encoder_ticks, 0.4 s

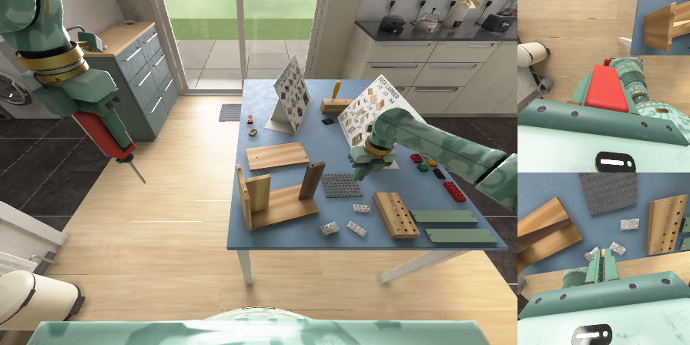R joints 65 47 -72 80 103 -101 59, 508 -329 210, 0 -1 -100, 5 -100 1, 6. L joints 122 58 -105 113 146 -116 78, 401 283 468, 1 2 -100, -24 -97 -2, 42. Torso joints 458. Base. Head 0 50. Camera 109 0 711, 64 0 -77, 0 -100 0
2788,2581,1226,2954,3222,899,2723,6,3440,2708,857,3328,3710,726,2938,42,458,0,0,2048,2047,2618

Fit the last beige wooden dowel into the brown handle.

2859,2477,1215,2952,3278,802,2661,0,3442,2708,857,3328,3712,725,2939,32,458,0,0,2048,2047,2618
